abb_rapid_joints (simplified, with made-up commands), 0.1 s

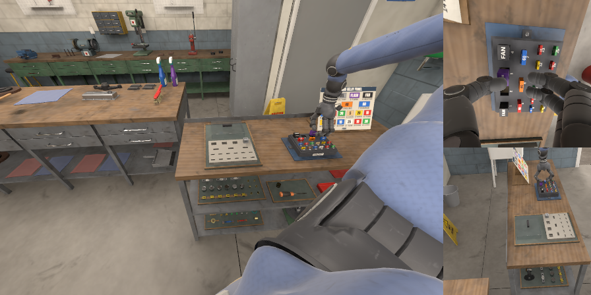R joints 9 119 -43 93 -60 29 -61, 383 -933 91, -6 4 -100, -84 54 8, 34, tips 0 -29 158, 15 27 160, -15 27 160. Torso joints 646. Base. Head -37 40. Camera 120 -62 611, 61 -46 -65, -61 -80 0
MoveAbsJ [8.6,118.7,-42.6,92.6,-60.3,28.6,-61.4], v10, fine, tool0;
g_MoveTo 34.2;
Set_thumb [0.0,-29.5,158.4];
Set_index [15.2,27.3,159.9];
Set_middle [-15.2,27.2,160.3];
Set_torso [646.3];
Set_base [0.0,0.0,0.0];
Set_head [-37.3,40.1];

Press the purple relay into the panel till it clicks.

MoveAbsJ [8.5,118.3,-42.8,92.7,-60.0,28.3,-61.3], v50, fine, tool0;
g_MoveTo 34.6;
Set_thumb [0.0,-29.5,158.5];
Set_index [15.2,27.9,159.8];
Set_middle [-15.2,27.8,160.2];
Set_head [-37.1,40.1];
